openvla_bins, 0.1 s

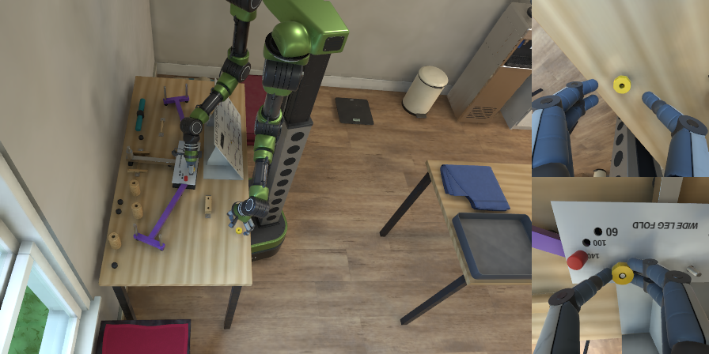R -346 -37 1921, -14 54 83, -8 -84 54, 19, tips 0 -17 143, 12 18 146, -12 19 146. L -113 214 1796, -10 59 80, -81 -52 28, 58, tips 0 38 145, 12 -37 147, -12 -37 147. Base. Camera 2446, 15 -57 -81

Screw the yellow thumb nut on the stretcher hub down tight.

128 128 128 126 135 138 8 128 128 128 128 128 128 128 128 128 128 128 128 128 128 128 118 128 128 128 128 128 128 128 128 128 128 128 128
